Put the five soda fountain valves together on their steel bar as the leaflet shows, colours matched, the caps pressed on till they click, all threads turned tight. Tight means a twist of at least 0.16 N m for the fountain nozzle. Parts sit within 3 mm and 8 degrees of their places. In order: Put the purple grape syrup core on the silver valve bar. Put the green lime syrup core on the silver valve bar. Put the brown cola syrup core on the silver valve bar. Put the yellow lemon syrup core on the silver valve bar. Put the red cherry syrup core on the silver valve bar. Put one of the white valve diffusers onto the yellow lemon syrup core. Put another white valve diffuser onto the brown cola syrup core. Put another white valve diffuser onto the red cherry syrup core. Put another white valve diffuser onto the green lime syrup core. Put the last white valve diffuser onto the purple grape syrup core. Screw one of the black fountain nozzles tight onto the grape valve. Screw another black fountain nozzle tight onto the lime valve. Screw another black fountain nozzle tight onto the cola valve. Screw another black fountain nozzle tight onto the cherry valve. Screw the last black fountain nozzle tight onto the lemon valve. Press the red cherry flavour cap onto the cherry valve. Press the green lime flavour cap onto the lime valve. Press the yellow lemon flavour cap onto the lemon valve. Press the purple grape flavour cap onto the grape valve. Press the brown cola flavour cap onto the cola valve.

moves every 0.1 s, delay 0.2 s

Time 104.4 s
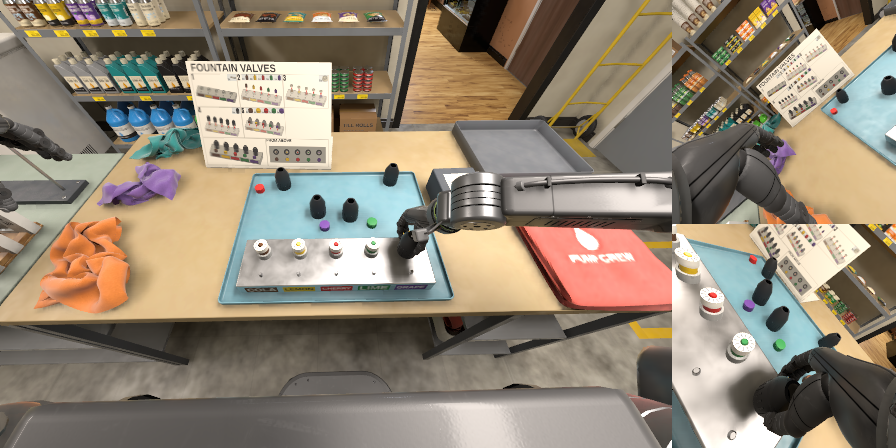C553 R542610321500598482489518598038t512515604i521565605m505565605r491536547l482535543e614541283 L398555313500600500502500400081t513510603i518411604m503411605r489410602l476412586e377526219 E499553

R501501498500566499500e446455538
R502501498499566498500e439449533
R502501497499566498500e434448526
R502501497500563498500e440458518
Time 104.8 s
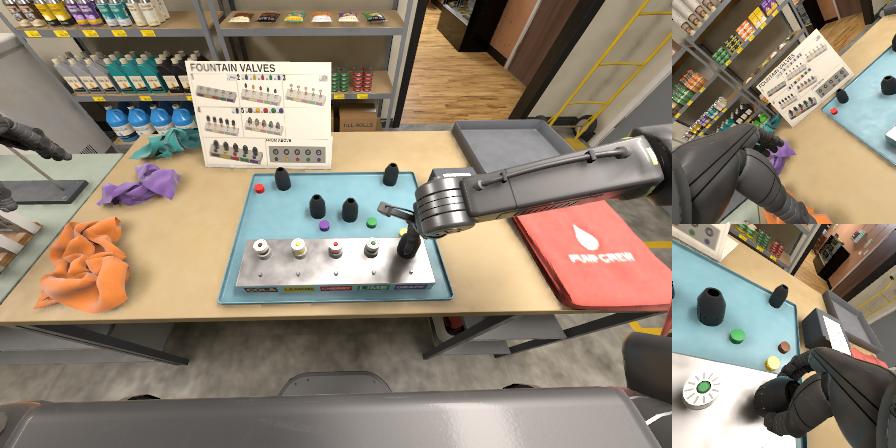C553 R542610321487598487562518576038t512515604i521565605m505565605r491536547l482535543e598527296 L398555313500600500502500400081t513510603i518411604m503411605r489410602l476412586e377525219 E499553

R502501498500544499500
R501501499500523499500
hold
hold
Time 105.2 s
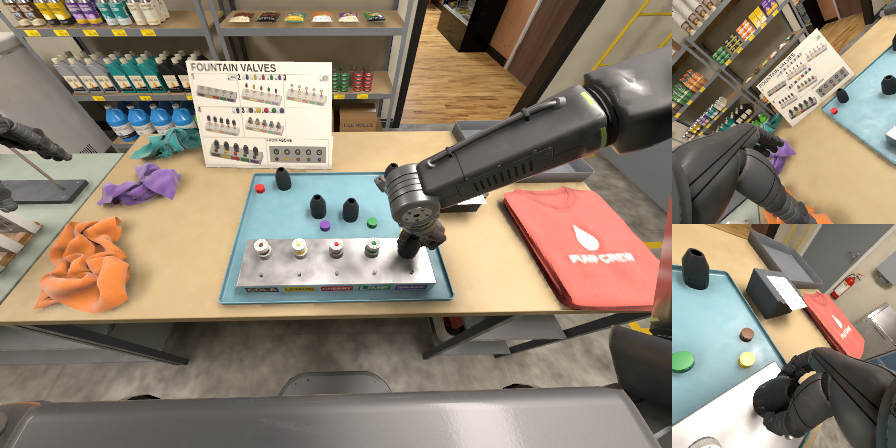C553 R542610321483598496593517532038t513515604i521565605m505565605r491536547l482535543e585517300 L398555313501600500502500400081t513510603i518411604m503411605r489410602l476412586e377525219 E499553

R501501499
Rt502509499i499494500m500496500
Rt501503500i500498500m500499500
Rt500499500i500501500m500501500
Rt500499500
R501501499500496501500t500498500i500502500m500502500e499497499
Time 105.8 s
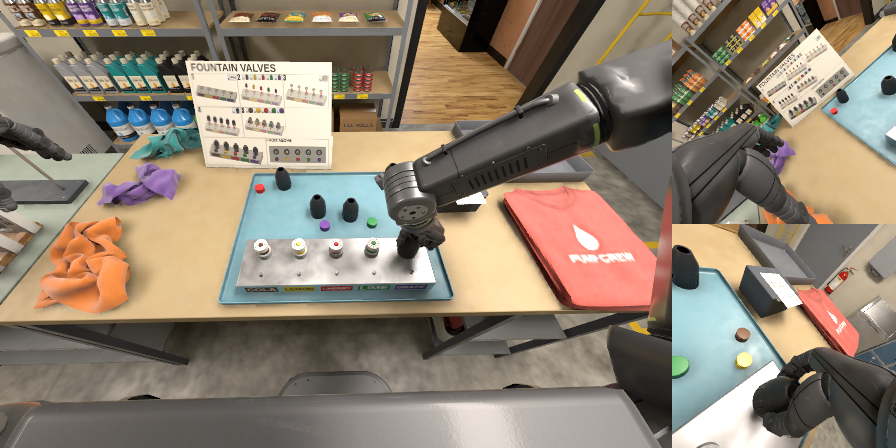C553 R542610321483599497594517529039t513514605i521565605m505565605r491536547l482535543e583517300 L398555313500600500502500400081t513510603i518411604m503411605r489410602l476412586e377526219 E499553

R501500500499477502500t500498500i500502500m500503500
R501499501497455502500t500494500i500506500m500506500r500499501l500500501
R500498500496440503500t500494500m500506500r500500503e534505483
R500499500495434503500t500495500i499504500m500504500r500499504l500498504e550523479
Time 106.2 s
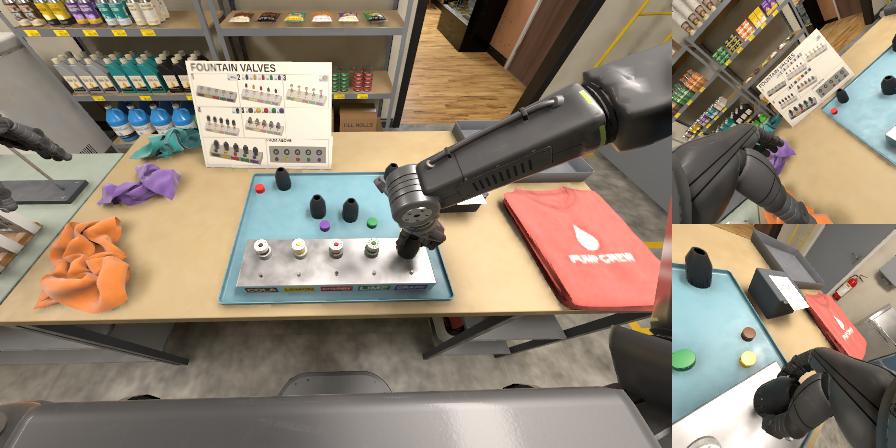C553 R542610321483598491585519550046t512510605i521569605m505569605r491536547l482535543e586516298 L398555313501600500502500400081t513510603i518411604m503411605r489410602l476412586e377525219 E499553

R499499500495433503500r500497504l500499503e559541476
R500499501496432502500r500498504l501499504e559552473
R500499501496433502500r500499503l501499503e547546474
R500499500496433501500e534538478
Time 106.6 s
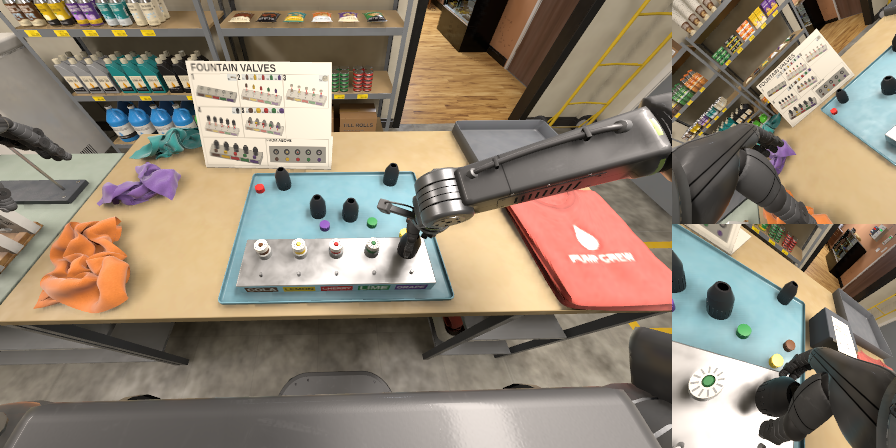C553 R541610321493597475531526591055t512506605i520573605m505573605r492534552l481534546e599522293 L398554313501600500502500400081t513510603i518411604m503411605r489410602l476412586e377526219 E499553

R499499499497433500500r500500502
R499499499499433500500l500500501
R499499498500433501500
R499499498500433501500l500500501
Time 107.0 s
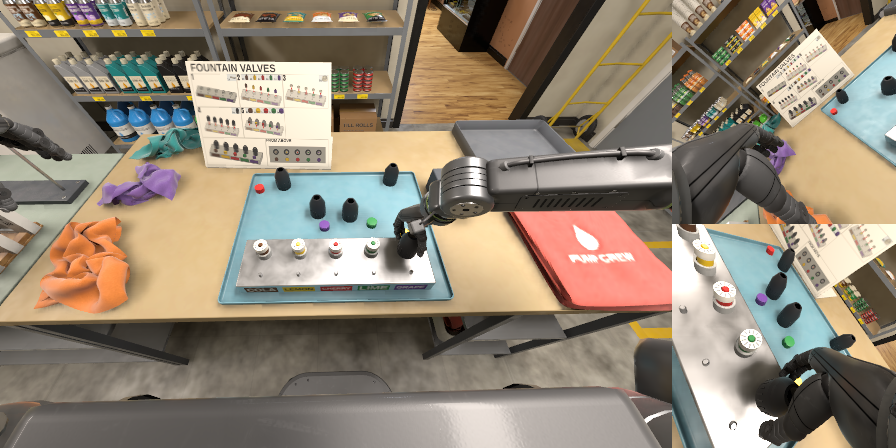C553 R542610321518595475446531579055t512505605i520573605m505573605r492533555l482533549e612537285 L398555313500600500502500400081t513510603i518411604m503411605r489410602l476412586e377526219 E499553

R500499497500433501500e496502505
R500500497500433501500
R500500497500433501500
R500500497500432501500
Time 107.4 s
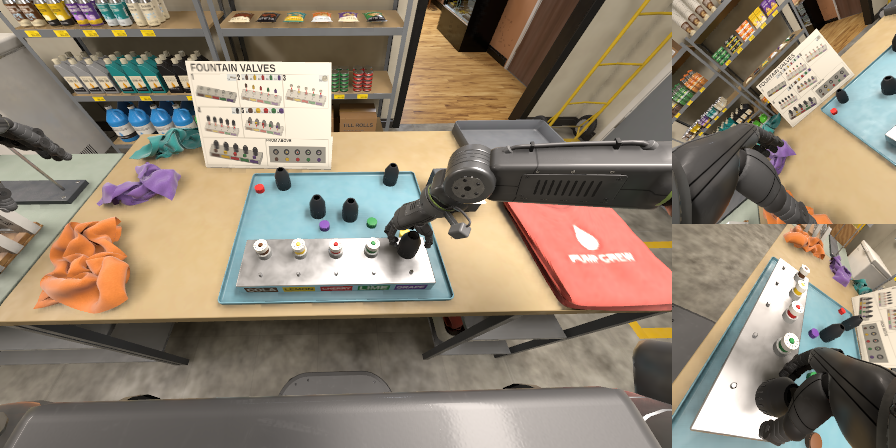C553 R542610321530595496406531514055t512505605i520573605m505573605r492533555l482533550e611538286 L398554313500600500502500400081t513510603i518411604m503411605r489410602l476412586e377526219 E499553

R501499497500432500500e485502517
R502499497500432500500e482497518
R502499498500433500500e479493519
R502500498500433500500e477487518
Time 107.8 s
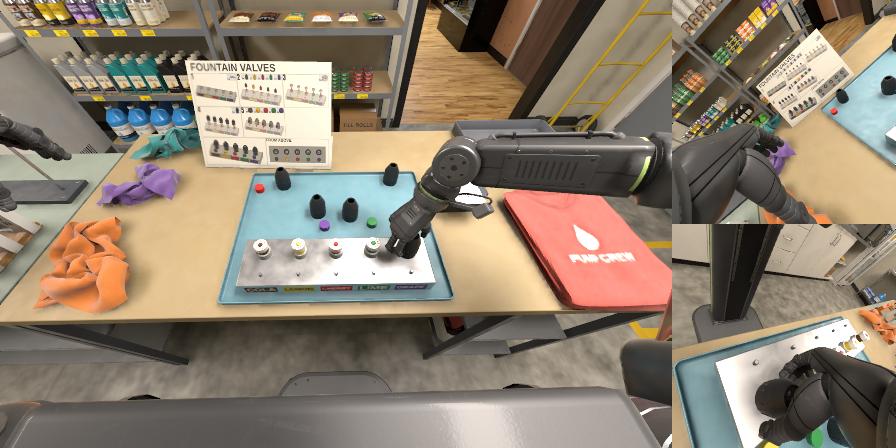C553 R542610321523595519426530440055t512505605i520573605m505573605r492533555l482533550e607539291 L398554313500600500502500400081t513510603i518411604m503411605r489410602l476412586e377526219 E499553

R502500498500433500500e473477517
R503500499500432499500e471470515
R504499500500432499500e471469512
R504499500500436499500e474474509
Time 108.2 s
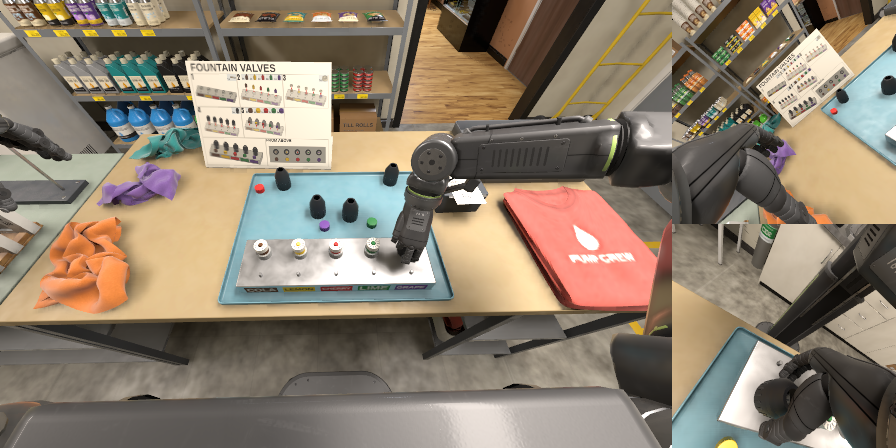C553 R542610321501595530494530405055t512505605i520573605m505573605r492533555l482533550e599533297 L398555313500600500502500400081t513510603i518411604m503411605r489410602l476412586e377526219 E499553

R503499500500456499500e483483505
R502499499500478499500
hold
R501500499
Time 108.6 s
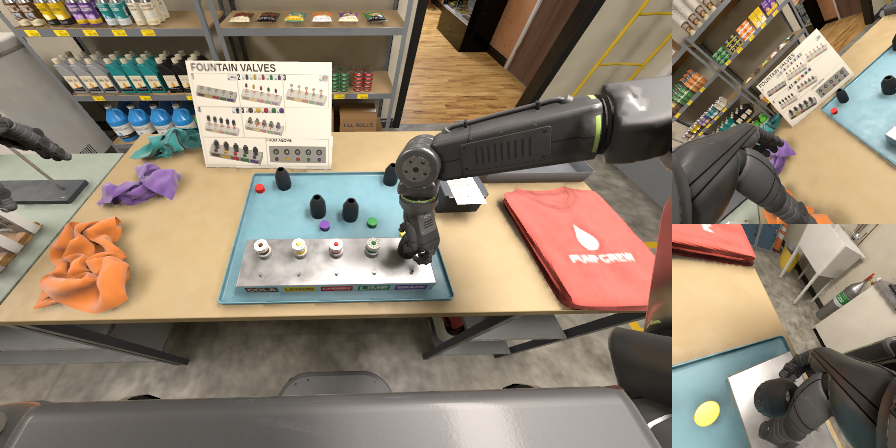C553 R542610321485596525548529418055t512505605i520573605m505573605r492533555l482533550e592526299 L398555313500600500502500400081t513510603i518411604m503411605r489410602l476412586e377526219 E499553

hold
Rt500503500i500498500m500497500
Rt500508500i500492500m500492500
Rt500502500i500499500m500499500
Rt501510499i500496500m500496499r500501499l500500499
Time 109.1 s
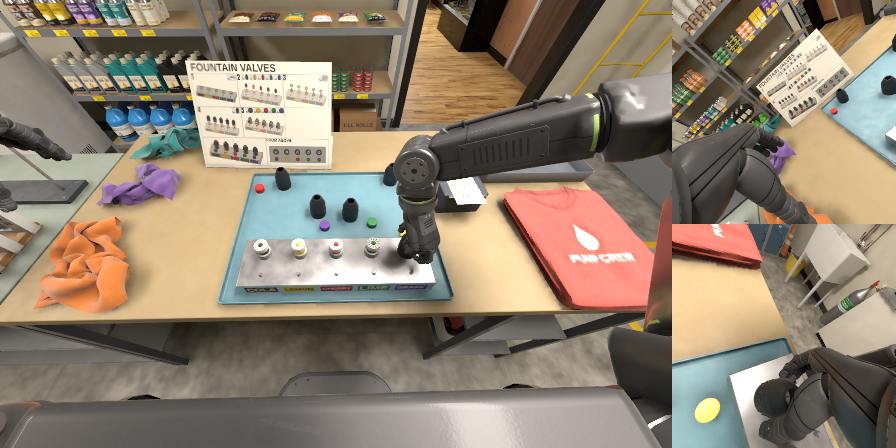C553 R542610321485596525549529418052t512507605i520572605m505571605r492533555l482533550e592526299 L398555313500600500502500400081t513510603i518411604m503411605r489410602l476412586e377526219 E499553

Rt500503500i500496500m500495500r500501500l501500500
Rt500504500m500495500
R501500499500503501500i500499500m500499500r500500501
R500500499500522501500t501513498i499495499m500496498r500500499l500500499
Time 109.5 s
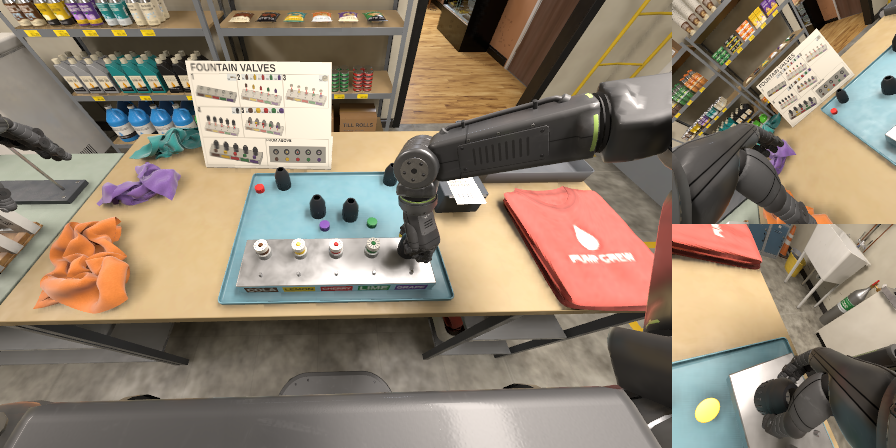C553 R542610321485596525549529418042t513512605i520566606m505566606r492534555l483533550e592526299 L398555313500600500502500400081t513510603i518411604m503411605r489410602l476412586e377526219 E499553

R499500499500543500500t502521496i499491499m500492498r500500497l500500498e507500496
R498500499500559500500t502523494i499490498m500490497
R498500499500564500500t502523494i499488498m500488497r500500498l501500498
R498500499501565500500r500500498l501500498e524514488
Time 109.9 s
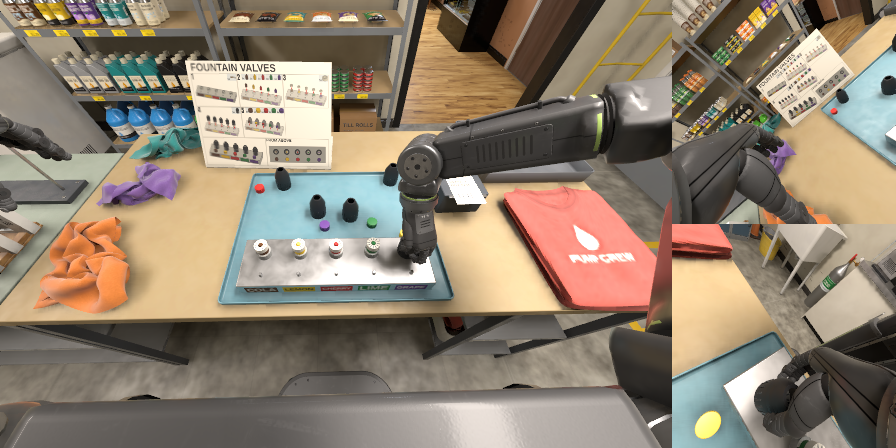C553 R542610321497596529512529405039t513515604i520566605m505566605r492534553l482533548e594526298 L398555313500600500502500400081t513510603i518411604m503411605r489410602l476412586e377526218 E499553

R499499499501565500500r500500498e528522486
R499499500501565500500r500500498l500500498
R499500501500565501500e525516483
R499499501500565501500t503521495m499489498r500500498l500500498
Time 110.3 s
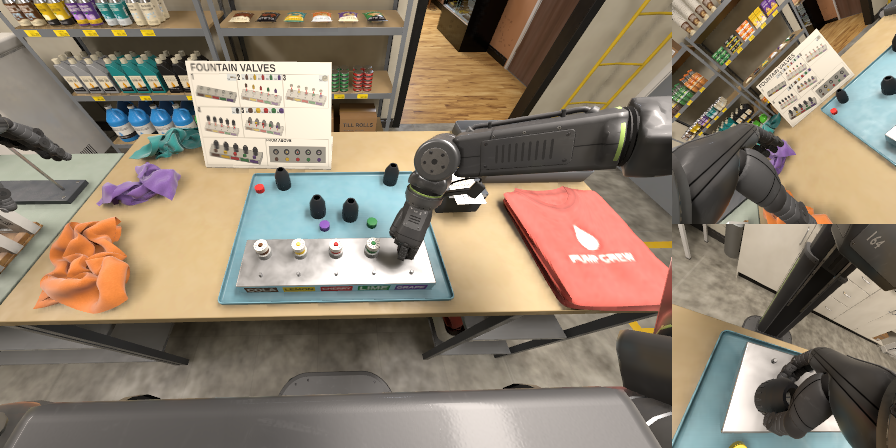C553 R542610321519595523440530426039t512515604i520566605m506566605r492534551l483533546e602532294 L398555312500600500502500400081t513510603i518411604m503411605r489410602l476412586e377526218 E499553

R500499501501565500500e521512482
R500499501501565500500t502520496i499490499r500501498l500501499
R501500501501565500500t502519496m500490498l500501499e515507485
R501499501500565500500t502518496e510505489
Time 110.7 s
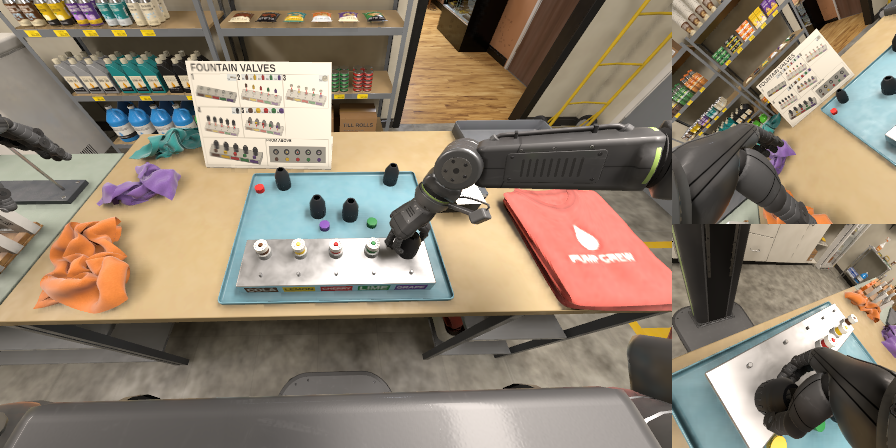C553 R542610321530595503405530491039t513515604i520566605m505566605r492534549l482533544e609535288 L398554313500600500502500400081t513510603i518411604m503411605r489410602l476412586e377526219 E499553

R502500501500566500500r499501499l500501499
R502500501500566500500t502517497i498490499
R502500501501565499500
R503500500500565499500r500501499l500501500
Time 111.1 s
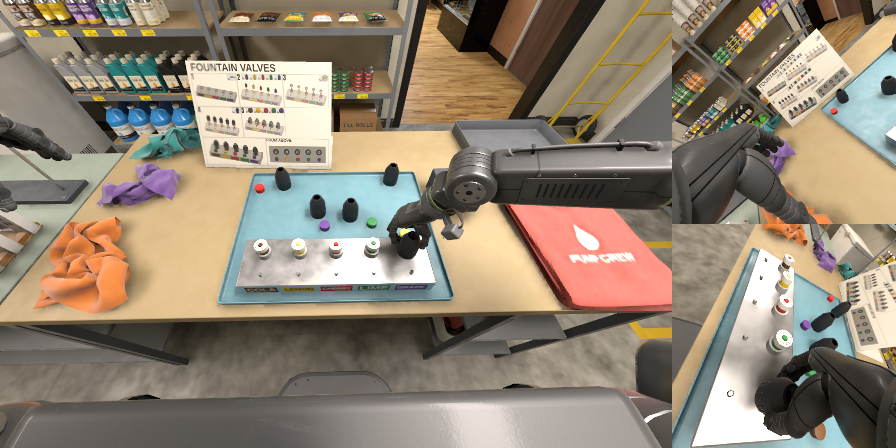C553 R542610321522595480428530562039t513515604i520566606m505566605r491535548l482534543e613537284 L398554313500600500502500400081t513510603i518411604m503411605r489410602l476412586e377526219 E499553

R503500500500565499500e490496511
R503500499500566499500e484492516
R503500499500566499500
R503500498500565499500e474482521
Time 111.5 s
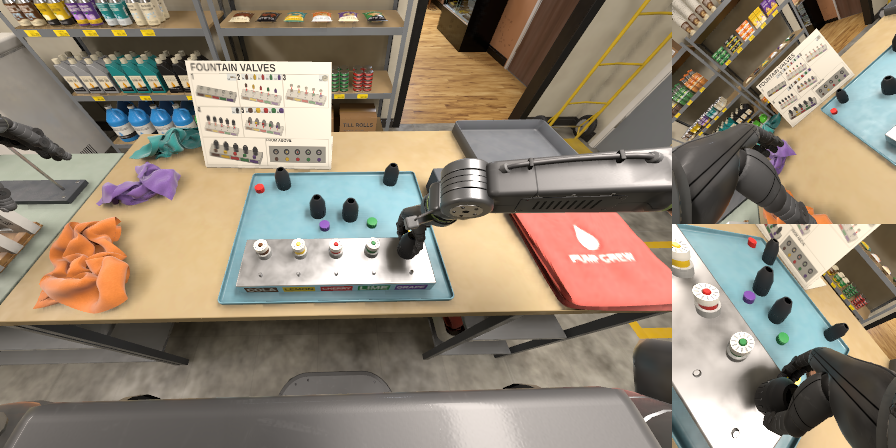C553 R542610321504595470485530594039t513515605i520566606m505566605r491536547l482535543e612537286 L398554313500600500502500400081t513510603i518411604m503411605r489410602l476412586e377526219 E499553

R503500498500562499500e469473521
R503499498499550498500t505517496e470470517
R503499497499535498500e475478512
R502499498499519499500t509516497i498491498m499490498
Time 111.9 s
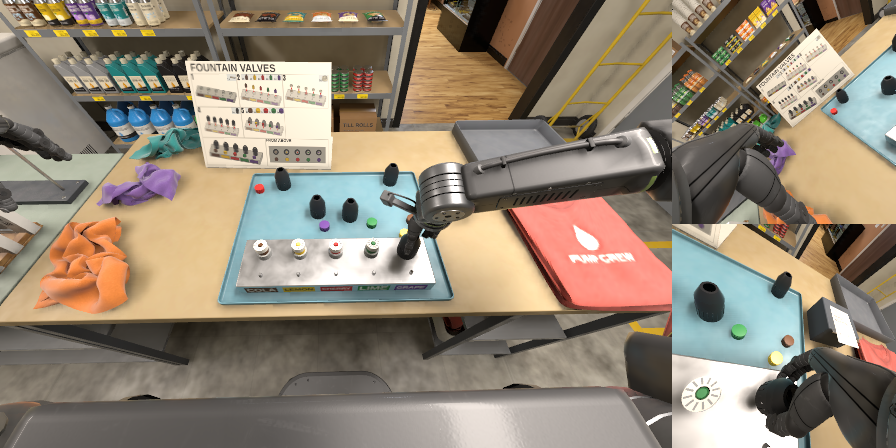C553 R541611321481595476555530578039t509515604i521566606m506567605r491536547l482535543e604531292 L398555313500600500502500400081t513510603i518411604m503411605r489410602l476412586e377526219 E499553

Rt511515497m499491498
Rm499492498
Rt512515498i498492499
Rt513516497i498491499
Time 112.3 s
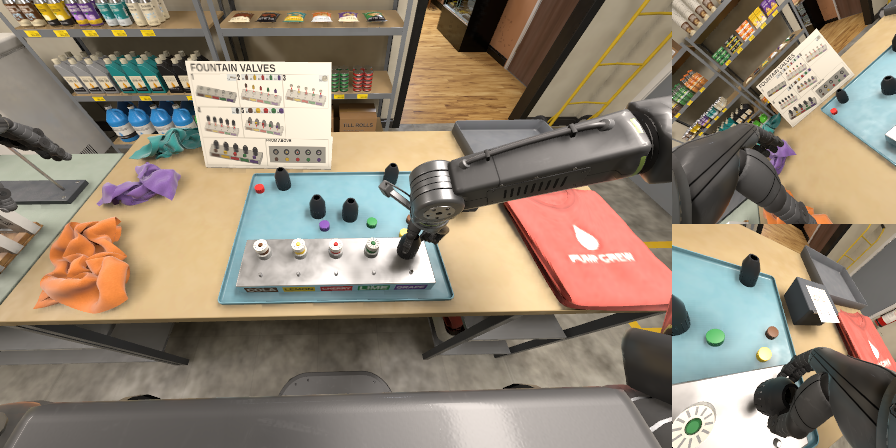C553 R542610321478595481572530563038t508515604i521565605m505565605r491536547l482535543e599526295 L398555313500600500502500400081t513510603i518411604m503411605r489410602l476412586e377526219 E499553

R500499499500503500500t513517497
R500499499500510500500
R500499499499517500500e489494505
R500499500499518500500e487489505
R500499500499514500500
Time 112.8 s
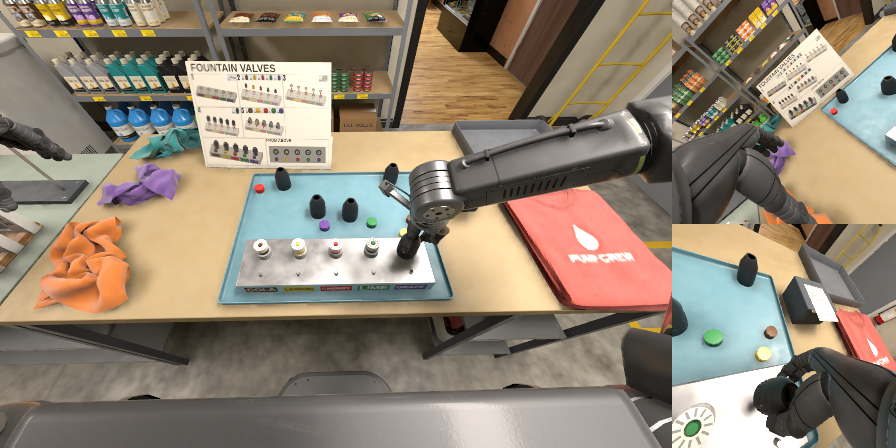C553 R542610321476596482575530559038t509515604i521566605m505565605r491536547l482535543e597525296 L398555313500600500502500400081t513510603i518411604m503411605r489410602l476412586e377526219 E499553

Re492493502
R501500500499504500500
hold
Rt513516497i496490499
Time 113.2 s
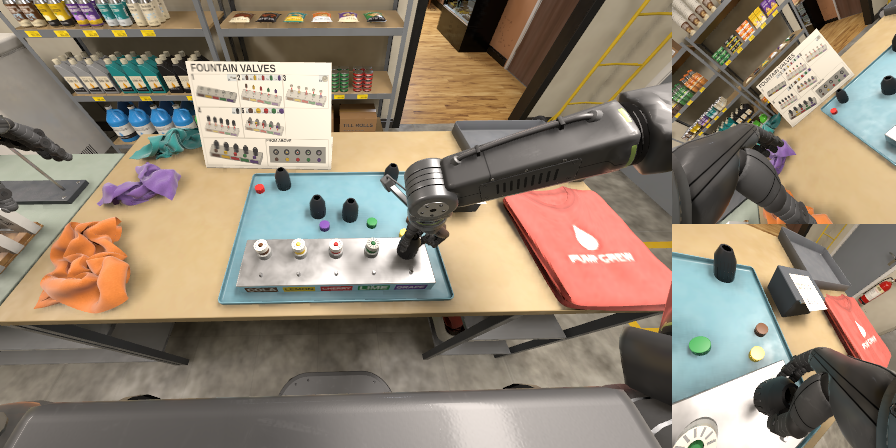C553 R542610321474595485583530548038t508515604i521566605m505566605r491536547l482535543e595523296 L398555313500600500502500400081t513510603i518411604m503411605r489410602l476412586e377526219 E499553

R500499500
Rt510512498i498493499m499494499
Rt504504500i500497500m500498500
Rt500499500i501500500m500501500
Ri500501500m500501500
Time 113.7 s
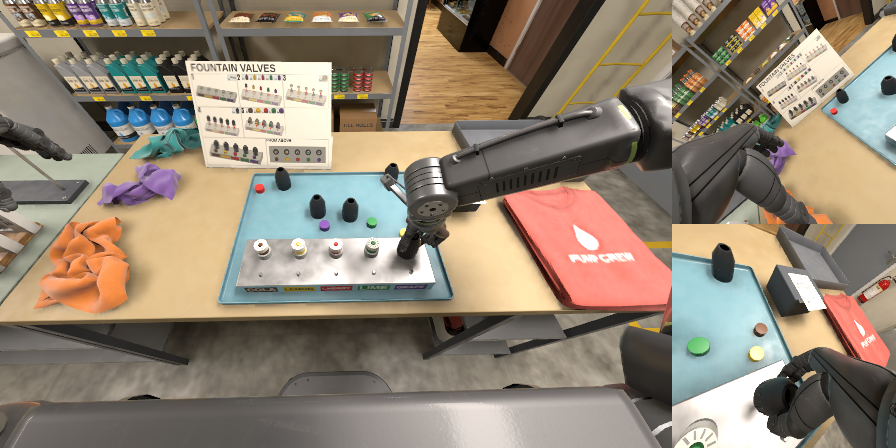C553 R542610321474595485583530547039t507514604i521566606m505566605r491536547l482535543e594522296 L398555313500600500502500400081t513510603i518411604m503411605r489410602l476412586e377526219 E499553

R500499499500501500500t501499500i500502500m500502500
R501495499t501498500i500503500m500502500
R501488501500499500500t502493500i500506500m500506500r500499501l500499501
R501479509500495500500t504488500i499510499m500511500l500500502
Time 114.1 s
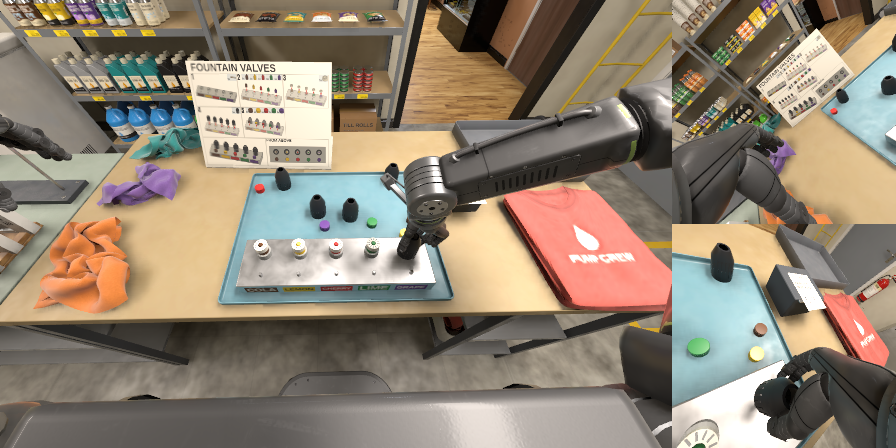C553 R542610321474596486584530546044t507512604i521568606m505569605r491536547l482535543e595522296 L398555313500600500502500400081t513510603i518411604m503411605r489410602l476412586e377526219 E499553

R501473521501489499500m500509500r500498505l500499503
R501478541501478498500t503494500i499505500m500504500r500499503l501498504
R501487559502469498500r500498503l501498504e494501505
R501495570503463498500r500500504e491507510
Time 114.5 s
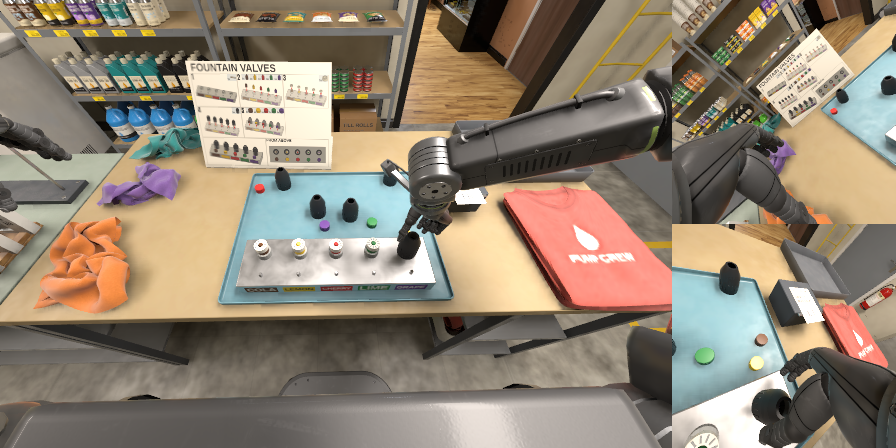C553 R542602328477596483577529556065t511501604i520578605m505578605r492534551l482534546e595519294 L398555313500600500502500400081t513510603i518411604m503411605r489410602l476412586e377526219 E499553

R501498574504461498500t501500500e491514513
R501499575505460498500l500500501e493525516
R502499574505461499500r500500501l500500501
R502500574505461499500r500500501
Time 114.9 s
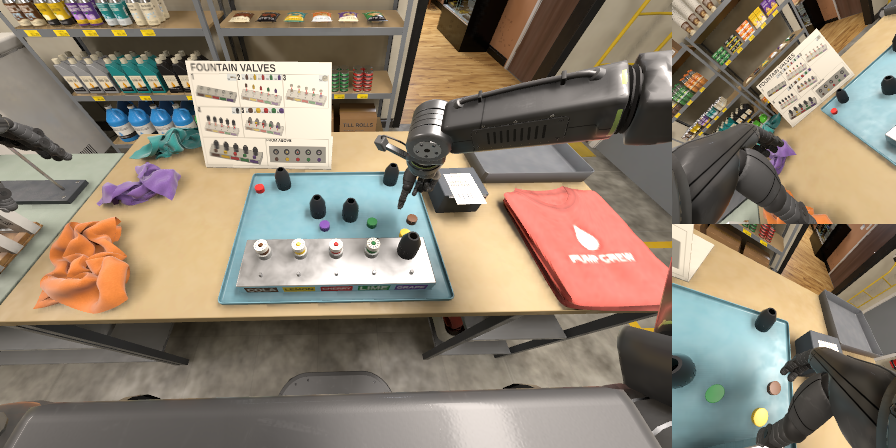C553 R542601350487597477550526583066t512500604i520579606m505578605r492534554l482533549e593521297 L398555313500600500502500400081t513510603i518411604m503411605r489410602l476412586e377526219 E499553

R503501573505461500500
R502503568506464500500
R502506559506468501500
R502512542505477501500
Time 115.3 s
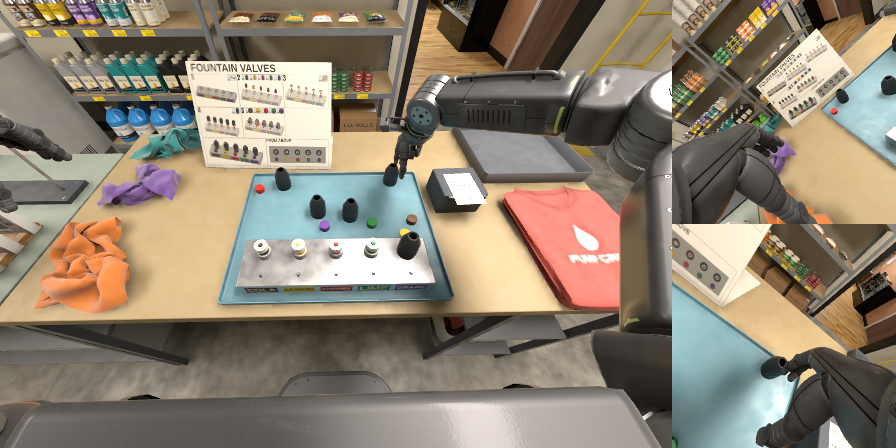C553 R543601379500597478501522597066t512500604i520579606m505578605r492534555l482533550e586535306 L398555312500600500502500400081t513510603i518411604m503411605r489410602l476412586e377526218 E499553

R502517525503486501500
R501515511
R501510504502497500500
hold
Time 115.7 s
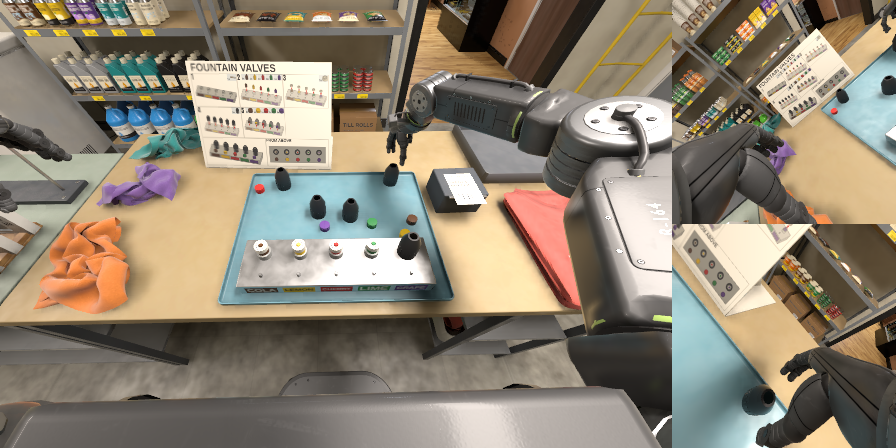C553 R544606391504598481479519596066t512500604i520579606m505578605r492534555l482533550e579544310 L398555312500600500502500400081t513510603i518411604m503411605r489410602l476412586e377526218 E499553

hold
hold
hold
R500511498t500506500i500496500m500495500e496503502
R500523497
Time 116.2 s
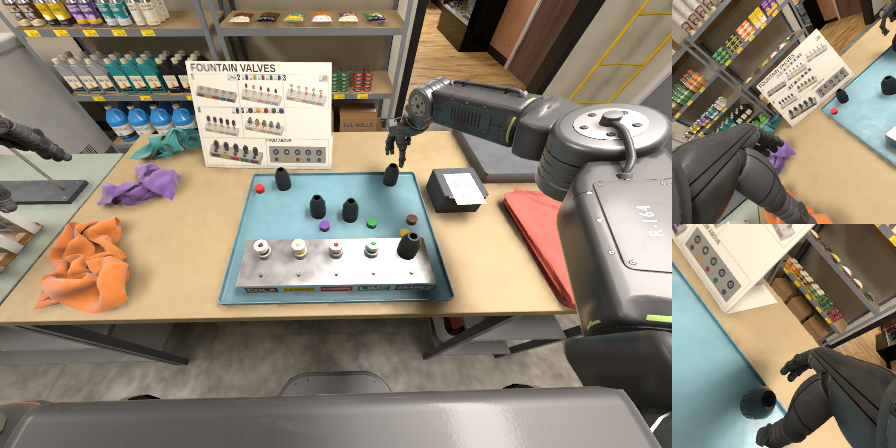C553 R544607391504598482478518596066t512500604i520579606m505578605r492534555l482533550e579545310 L398555312500600500502500400081t513510603i518411604m503411605r489410602l476412586e377526218 E499553

R500532497t500505500i500496500m500495500
R501533498i500496500
R501526498t500507500i500498500m500497500
R501517499t500501500m500499500
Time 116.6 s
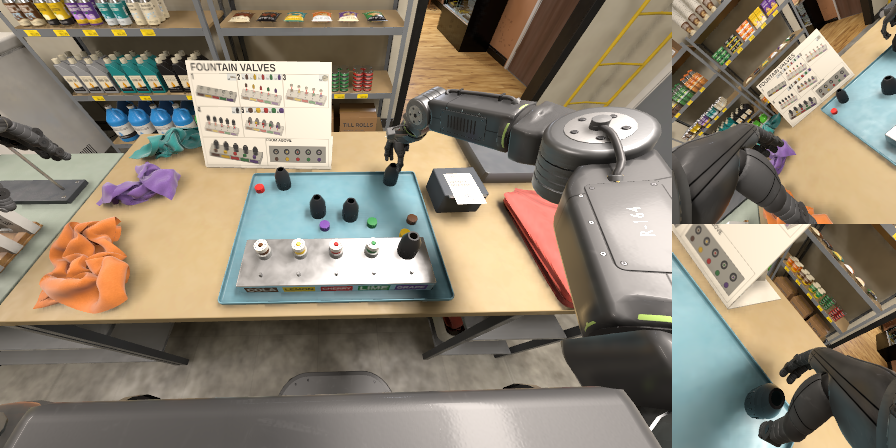C553 R544613391504598482478518596056t513506604i520575606m505573605r492534555l482533550e578547310 L398554312500600500502500400081t513510603i518411604m503411605r489410602l476412586e377526218 E499553

R501508499i500499500
hold
hold
hold
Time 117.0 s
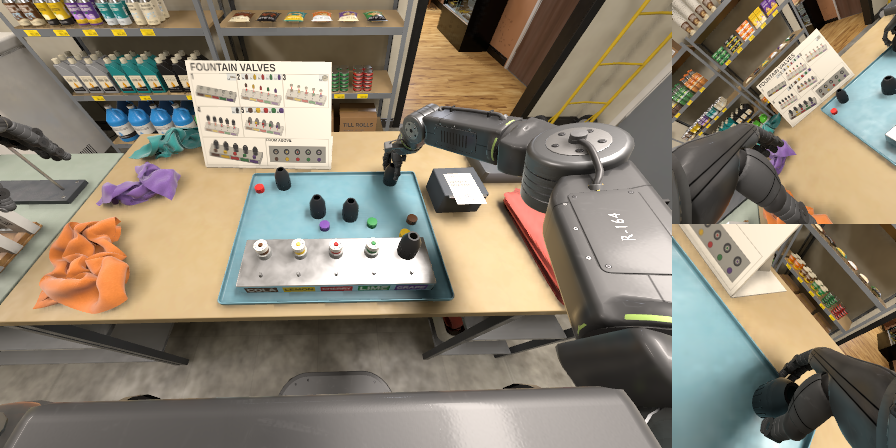C553 R544621391504598482478518596051t513508604i520572606m505571605r492534555l482533550e577551311 L398554312500600500502500400081t513510603i518411604m503411605r489410602l476412586e377526218 E499553

Rt500503500i500498500m500497500
Rt500506500i500496500m500495500
Ri500496500m500495500
R501499499500501500500t500505500i500495500m500495500
Rt500504500i500495500m500496500
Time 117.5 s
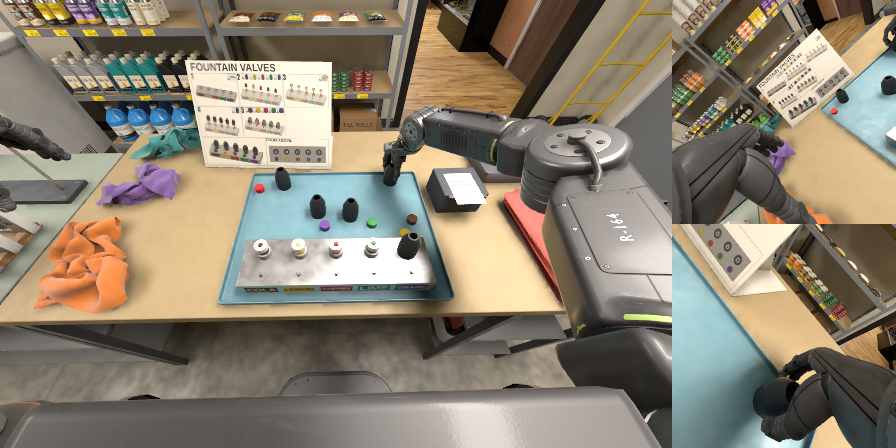C553 R544621391504598482478518596043t513512604i520568606m505567605r492534555l482533550e577551311 L398554312500600500502500400081t513510603i518411604m503411605r489410602l476412586e377526218 E499553

R501498499500500500500t500501500i500499500m500499500
R501493499t500507499i500498499m500497499r500500499l500500499
R501486498t501513498i499496499m500494498r500500497l501500498
R500473498t501515498i499494499m500493498
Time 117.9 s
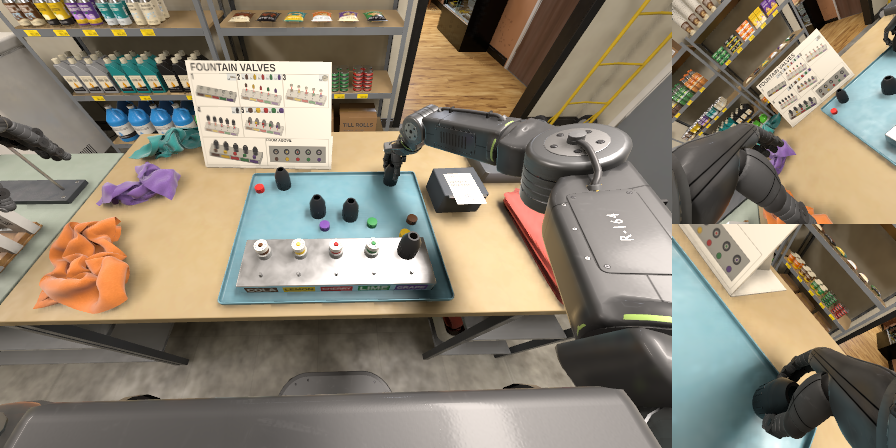C553 R544620391504598482479518596040t513513604i520566605m505566605r492534555l482533550e577551311 L398554312500600500502500400081t513510603i518411604m503411605r489410602l476412586e377526218 E499553

R500460497500499500500t501515497i499493499m500491498r500500498l501501498e505477497
R498446493500491500500i500492499r500500498l501500498
R496440486500481500500r500500498l500500498
R493453475500464500500r500500498l500500498
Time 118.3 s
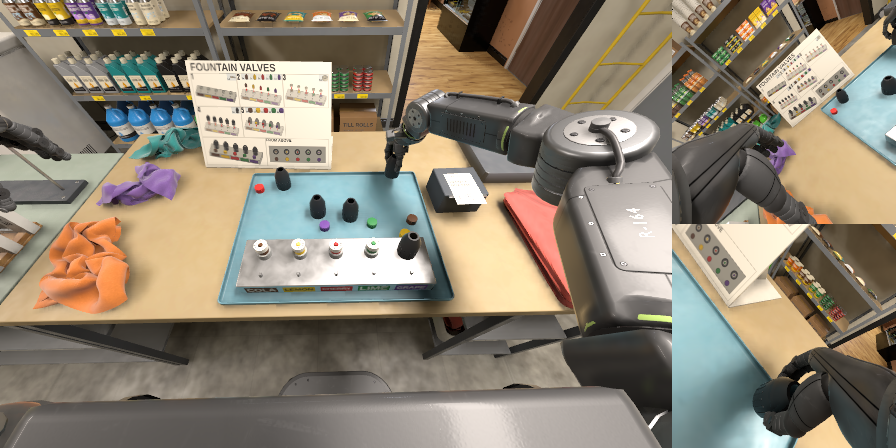C553 R543608390505598483476518595038t513515604i520565605m505565605r492534552l483533547e580544310 L398555312500600500502500400081t513510603i518411604m503411605r489410602l476412586e377526218 E499553

R490472465499450500500
R488489459499441500500i499493499r500500498l500500498e518507493
R488496457499438501500e514510494
R487499456499437501500e508512497
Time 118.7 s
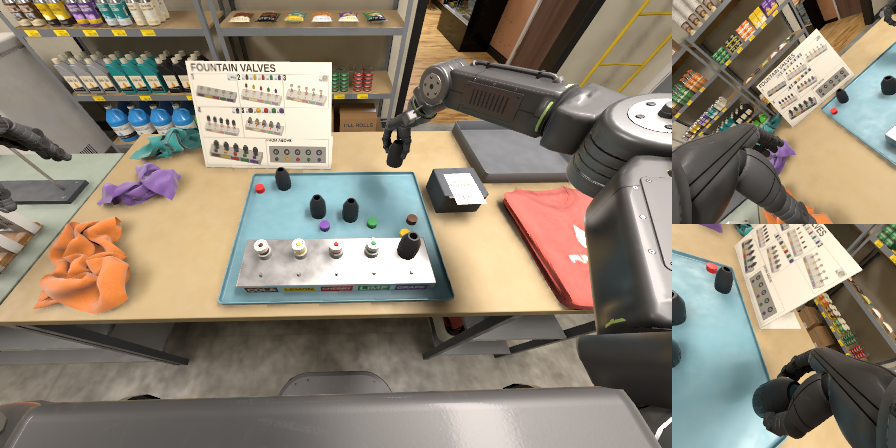C553 R540596380514598487432519571037t513515604i520564605m505565605r492534550l482533545e587541306 L398555312501600500502500400081t513510603i518411604m503411605r489410602l476412586e377526218 E499553

R487499456499436501500r500501499l500501499e501511501
R487500456499436501500e497505501
R488500456499437500500e491492504
R488500456499437500500e486477504
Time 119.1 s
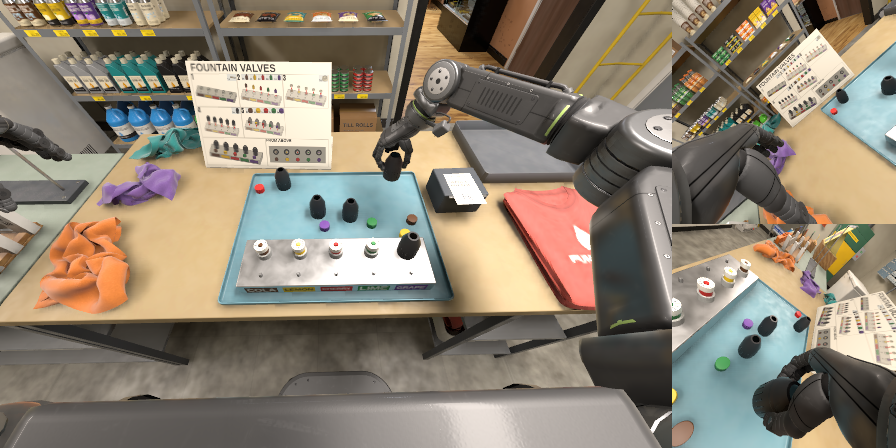C553 R536596367519598499403519512037t513515604i520564605m505565605r492534548l482534543e590544305 L398555312500600500502500400081t513510603i518411604m503411605r489410602l476412586e377526218 E499553

R488499456499437500500r500501499l500501500e481469505
R488500456499437500500e477466504
R489500456498437500500e472461502
R489500457498437500500e466457500
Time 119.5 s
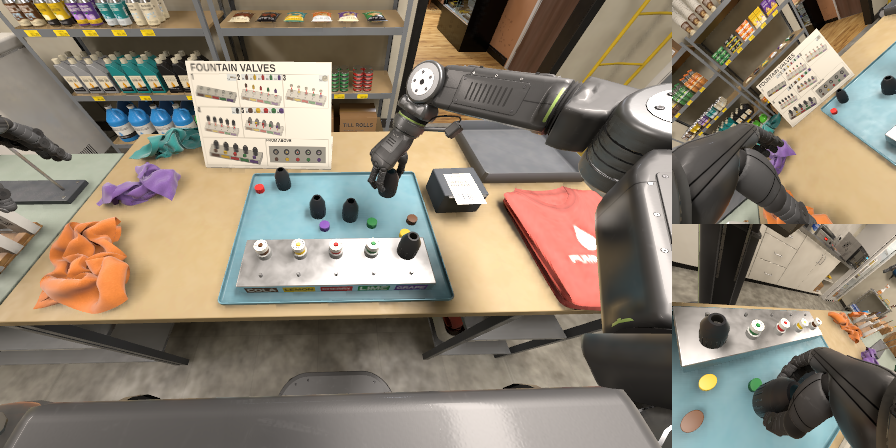C553 R532596353515598512421519441037t513515604i520564605m505565605r492535548l482535543e587538306 L398555312500600500502500400081t513510603i518411604m503411605r489410602l476412586e377526218 E499553

R490499457498437500500e463456498
R490500457499437500500e464460495
R490500458499438499500e469467494
R491500460499442499500e475476494
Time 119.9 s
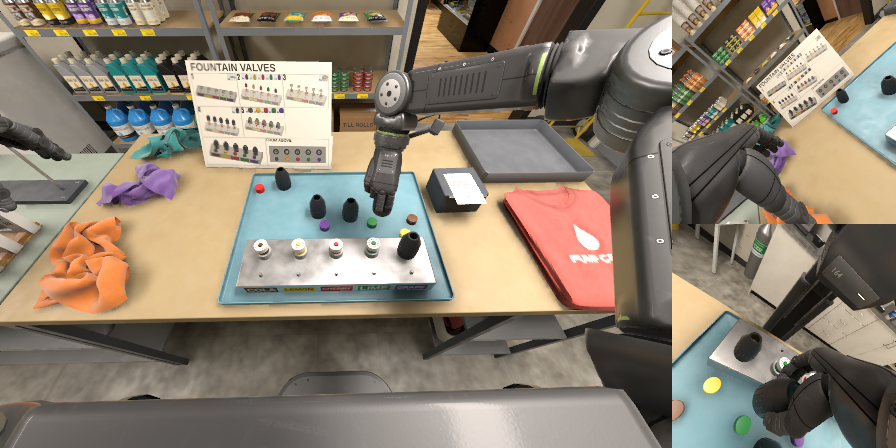C553 R526596336501598519494519402037t513515604i520564605m505565605r492535547l482535543e574519305 L398555312500600500502500400081t513510603i518411604m503411605r489410602l476412586e377526218 E499553

R492501465499448499500e481483495
R494502472499458500500e487490497
R496503479499469500500e491494499
R498503487499481500500
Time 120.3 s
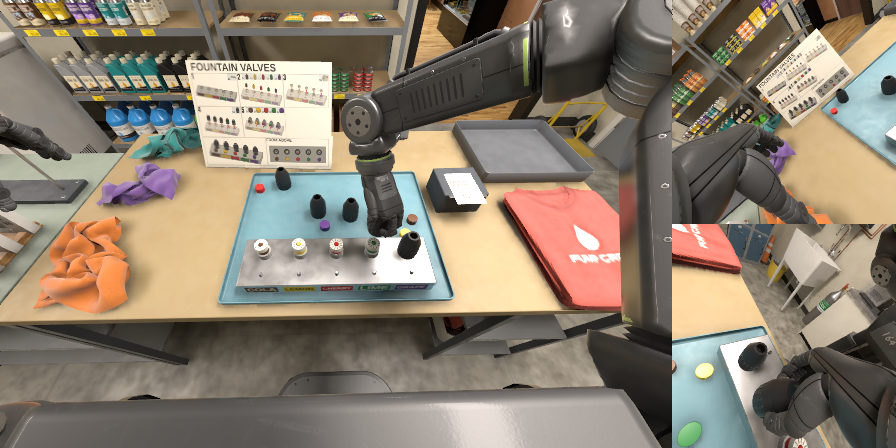C553 R523596324490598516555519418037t513515604i520564605m505565605r492535547l482535543e567512303 L398554313500600500502500400081t513510603i518411604m503411605r489410602l476412586e377526219 E499553

R499503492500489500500
hold
Rt499510499i499496500m500494499r499501499
hold
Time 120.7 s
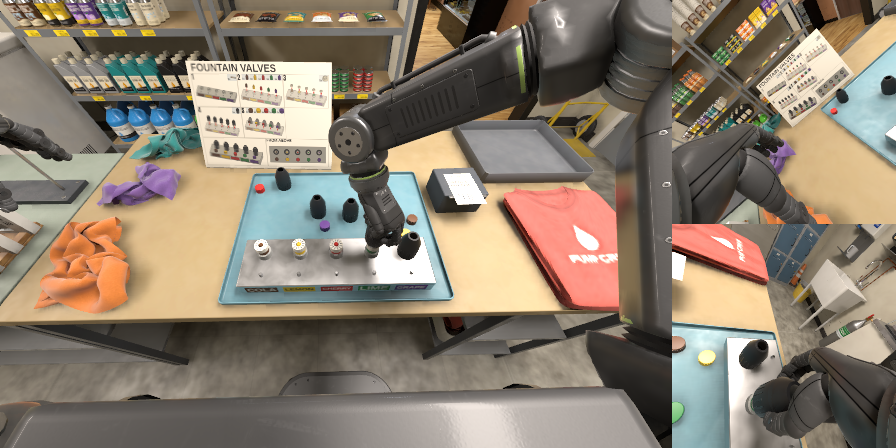C553 R522597321487598513569518430037t513515604i520564605m505565605r492535547l482535543e566511303 L398555313500600500502500400081t513510603i518411604m503411605r489410602l476412586e377526219 E499553

hold
R500504500498500500500t500510499
R500509500497500500500
R500515500t501509499
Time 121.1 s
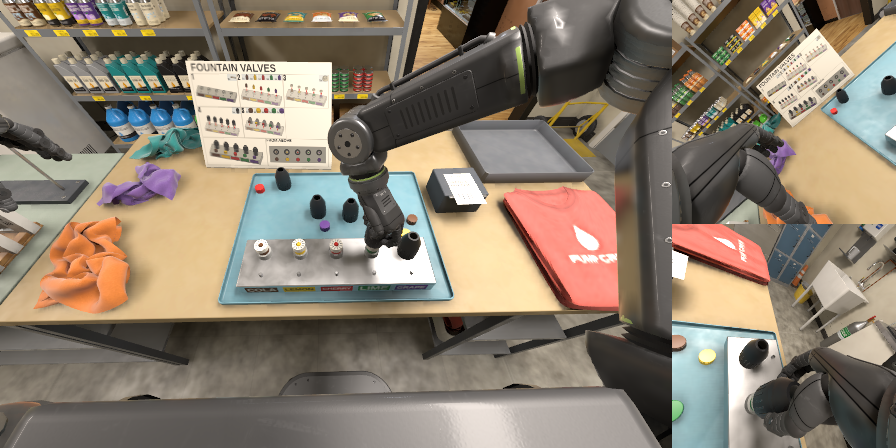C553 R522597321487598513569518430038t512514604i520565605m505565605r491536547l482535543e566511303 L398555313500600500502500400081t513510603i518411604m503411605r489410602l476412586e377526219 E499553

R500518500
R501520499e495511506
R501521499e494510506
R501518499e495509505
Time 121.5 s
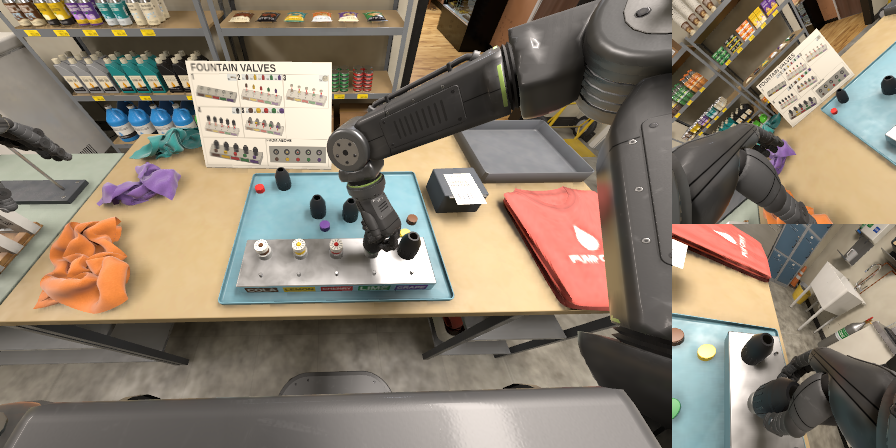C553 R521604321488599510569516430038t512514605i520565605m505565605r491536547l482535543e564516306 L398555312500600500502500400081t513510603i518411604m503411605r489410602l476412586e377526219 E499553

R501514499e496508504
R501509499
R501505499500504501500
R500502499500522501500e505504501
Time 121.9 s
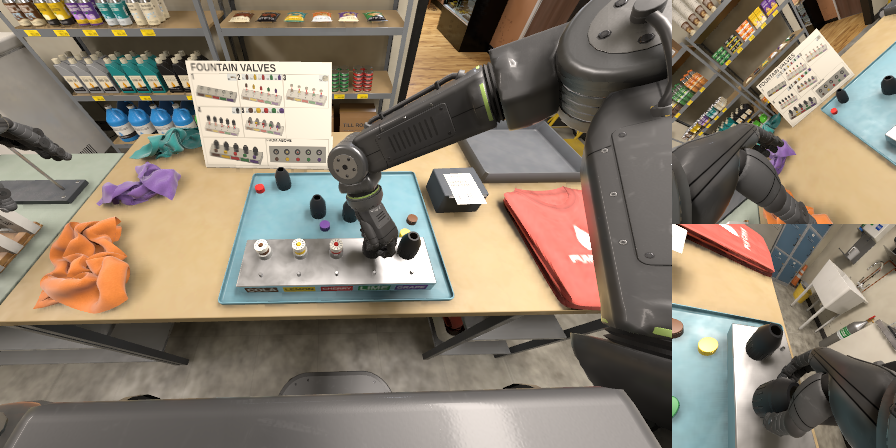C553 R521609321488599510569516430038t513514605i520565605m505565605r491536547l482535543e563519307 L398554313500600500502500400081t513510603i518411604m503411605r489410602l476412586e377526219 E499553

R499502499500544500500t500511498
R499502499500559500500t500512498i500495499
R499502499500564500500m500493498e539519499
R499502499500565501500t500512498e552531497
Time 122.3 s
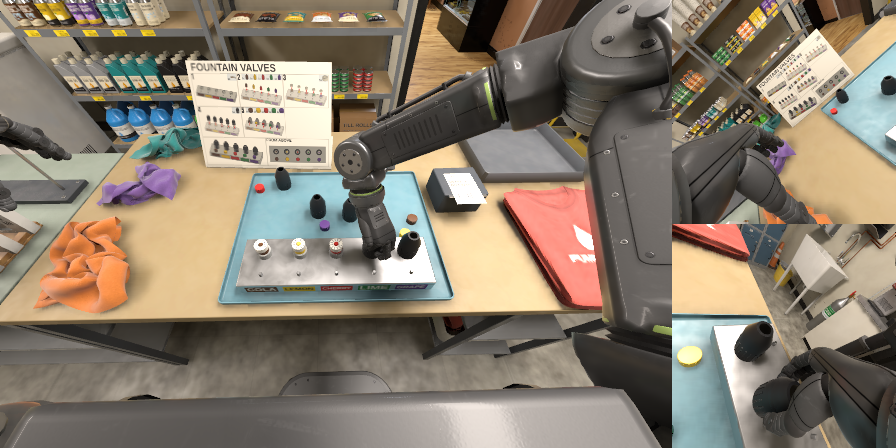C553 R521609321493599515535516408038t513514604i520565605m505565605r491536547l482535543e567520307 L398554313500600500502500400081t513510603i518411604m503411605r489410602l476412586e377526219 E499553

R499502500500566501500e556534493
R500502500500566501500e552529488
R500501500500566500500
R500501500500566500500e537507482
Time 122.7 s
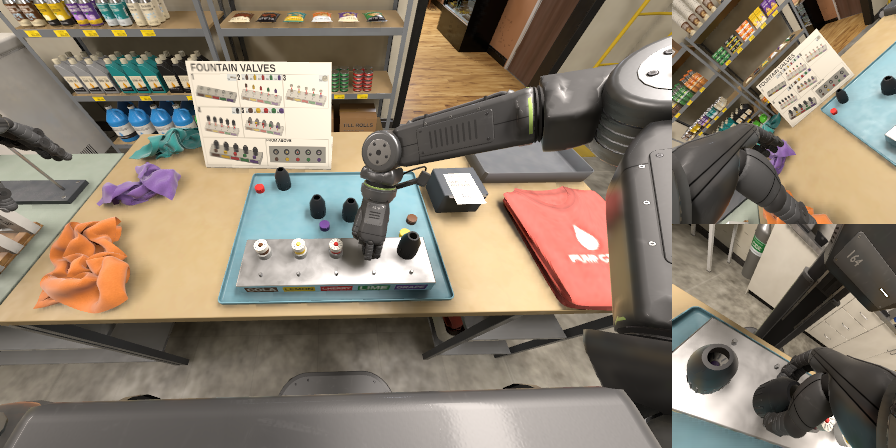C553 R521610321506599516458517411038t513514604i521564605m506565605r491536547l482535543e584530305 L398555313501600500502500400081t513510603i518411604m503411605r489410602l476412586e377526219 E499553

R500501501500566501500e530501482
R500501501500566501500e529502482
R501501501500566501500e525505484
R501501501500566501500e520506487
